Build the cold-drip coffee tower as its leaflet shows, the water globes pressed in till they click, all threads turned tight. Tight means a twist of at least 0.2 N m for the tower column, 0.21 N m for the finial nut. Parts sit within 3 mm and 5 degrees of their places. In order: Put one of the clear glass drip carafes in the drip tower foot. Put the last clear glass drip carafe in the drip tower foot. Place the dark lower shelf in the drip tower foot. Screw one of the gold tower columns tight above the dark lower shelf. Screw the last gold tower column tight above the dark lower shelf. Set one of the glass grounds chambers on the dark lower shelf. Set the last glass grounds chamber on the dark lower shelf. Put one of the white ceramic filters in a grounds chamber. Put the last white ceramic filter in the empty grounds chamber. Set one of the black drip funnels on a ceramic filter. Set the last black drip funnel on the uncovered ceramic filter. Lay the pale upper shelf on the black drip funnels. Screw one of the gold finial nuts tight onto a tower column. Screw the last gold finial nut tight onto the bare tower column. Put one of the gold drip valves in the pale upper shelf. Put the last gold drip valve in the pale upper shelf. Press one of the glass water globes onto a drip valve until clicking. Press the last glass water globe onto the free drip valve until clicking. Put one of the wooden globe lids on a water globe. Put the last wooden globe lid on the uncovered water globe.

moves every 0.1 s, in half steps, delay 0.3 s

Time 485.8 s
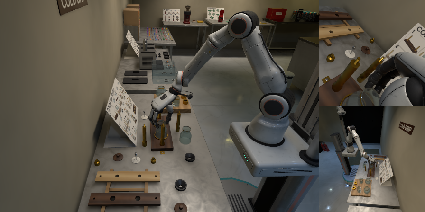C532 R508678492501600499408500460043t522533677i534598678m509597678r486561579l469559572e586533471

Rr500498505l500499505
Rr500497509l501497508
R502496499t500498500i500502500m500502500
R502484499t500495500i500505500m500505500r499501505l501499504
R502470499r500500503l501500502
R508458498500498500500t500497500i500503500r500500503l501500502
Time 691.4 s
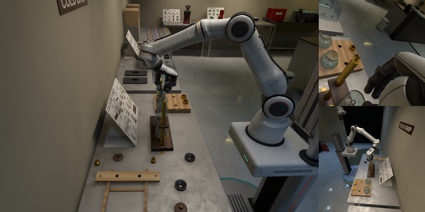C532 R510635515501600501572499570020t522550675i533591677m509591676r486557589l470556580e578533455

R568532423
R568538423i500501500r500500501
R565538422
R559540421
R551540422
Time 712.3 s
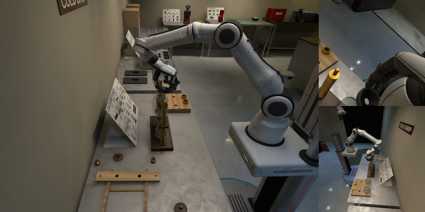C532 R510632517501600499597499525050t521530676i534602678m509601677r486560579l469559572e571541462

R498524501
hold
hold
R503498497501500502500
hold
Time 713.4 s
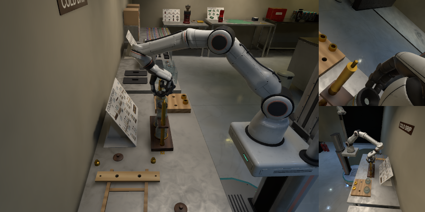C532 R506641519500600500597500524050t521530676i534602678m509601677r486560579l469559572e566548465

R501510498
R502510499
R502506499
hold
hold
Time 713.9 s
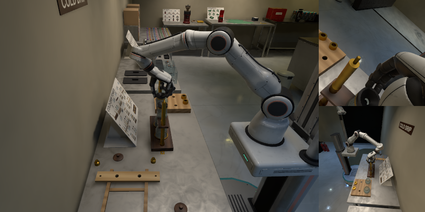C532 R506644519500600500597500524050t521530676i534602678m509601677r486560579l469559572e565548465

Rt501509499i499495499m500495499
Rt499500500i500499500m500499500
Rt500499500i500501500m500501500
Rt500499500i500502500m500502500
Rt500499500i500503500m500503500
Rt500498500i500503500m500503500
Rt500495500i500505500m500505500r500500504l501498505
Rt500497500r500498505l500498504
Rm500503500r500498510l501497508
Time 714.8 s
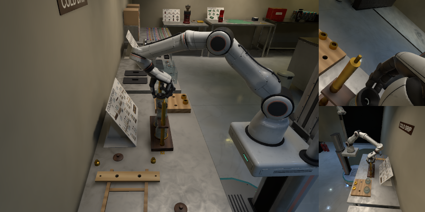C532 R506644519500600500597500524056t521527677i534605678m509604678r486560579l469559572e565549466

Rl501499504
R502490499t500495500i500505500m500505500
R502474499r500500503l500500502
R501456496t500498500i500502500m500502500r500500503l500500502
R498442492500498500500r500500503l500500502
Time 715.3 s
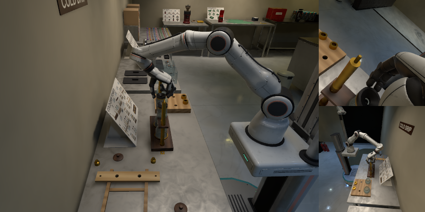C532 R506644519500600500597500524064t521524677i534609678m509609678r486558589l469556580e565549466

R492442486502496499500l501500502
R485448475502492499500r500499502l501500502
R478462465500490500500
R471478454500488500500l500499502
R464494444500484500500
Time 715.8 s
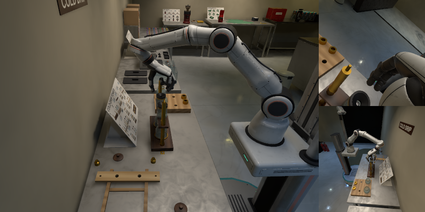C532 R504632517500600501597500526070t521521677i534612678m509612678r486558593l469556582e567546464

R457508435499478498500
R451522428500474500500
R448534423500470500500
R448538417501466502500
R449544414499464502500
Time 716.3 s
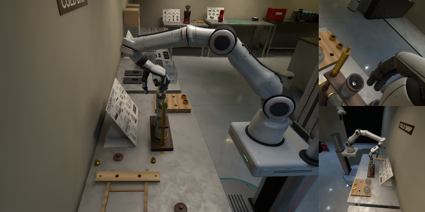C532 R494629503501600500591499541070t521521677i534612678m509612678r486557594l469555585e564546457

R453546411499464502500
R455546413499464502500
R460546407499464502500
R468546405499464502500
R471544404499464502500
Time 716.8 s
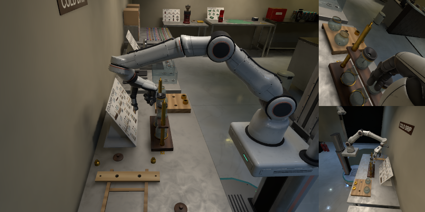C532 R480641480501600500573499568069t521521677i534612678m509612678r486557594l469555585e559549445

R475544403499464502500
R479546402499464502500
R485546400499464502500
R489548401499464502500
R492552405499466502500
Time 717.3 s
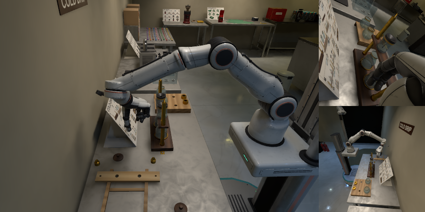C532 R472654455501600500547499588069t521521677i534612678m509612678r486557594l469555585e556551432

R494554412499468502500
R495556421498468501500
R494558435498472501500
R497564443499478502500
R498568455499482502500
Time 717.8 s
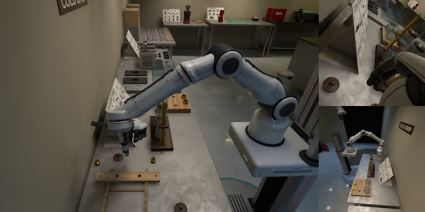C532 R469668429501600501516499599069t521521677i534612678m509612678r486557594l469555585e556554419

R499570467498486501500
R499568480496490501500
R501560489
R501538498499498502500
R501516502
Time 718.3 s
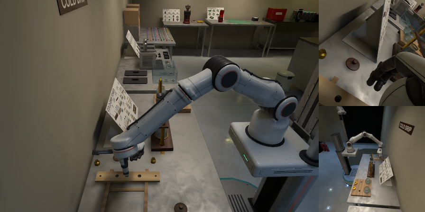C532 R468687416501600501498499600069t521521677i534612678m509612678r486557594l469555585e554562411

hold
hold
hold
hold
hold
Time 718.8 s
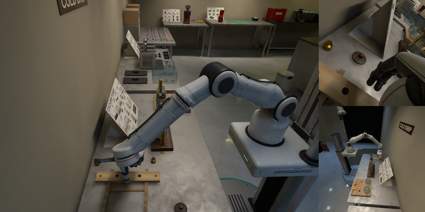C532 R468694415500600500496500600069t521521677i534612678m509612678r486557594l469555585e552567410

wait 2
R501512502
R501526502
R503532503
R503526503
R502516501
R502508501
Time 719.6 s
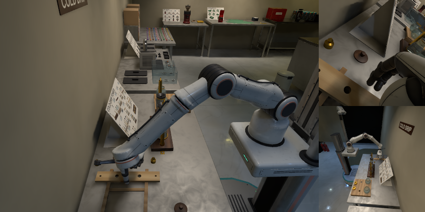C532 R468698415500600500497500600069t521521677i534612678m509612678r486557594l469555585e551569409

hold
R501500502
hold
hold
Rt500503500i500497500m500497500
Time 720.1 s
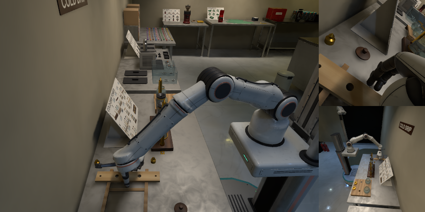C532 R468701415500600500497500600069t521521677i534612678m509612678r486557594l469555585e550572409

Rt500505500i500495500m500495500
Rm500495500
Rt500504500i500495500m500495500
Rt500504500i500495500m500495500
Rt500504500i500495500m500495500
Rt500504500i500495500m500495500
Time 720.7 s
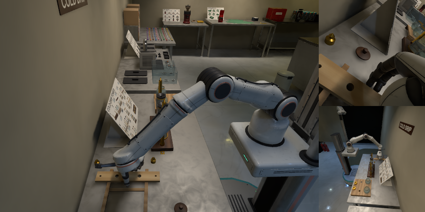C532 R468702415500600500497500600060t521525677i534608678m509607678r486557594l469555585e550572409

Rt500499500i500495500m500499500
Rt500505499i499498499m500498499r500501499
Rt501515497i499495499m500494498r500500496l501501497
Rt502525495i498491498m500490497l501501496
Rt502525495i499489498m500489497r500500496
R502494501t502525495i499487498m499488497r500500496l501501496
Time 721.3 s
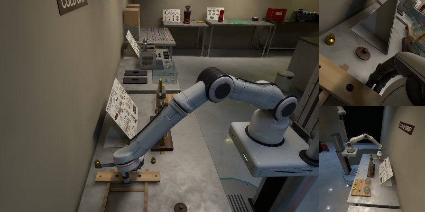C532 R468702415500600500497500600053t521527677i534602678m509602678r486557594l469555585e550572409

R502482501m499487497r500500496
R501466502r500500496l501501497
R501444504r500501496l500501497
R500426508500496500500
R500414515500488500500m500488496r499501496l500501497
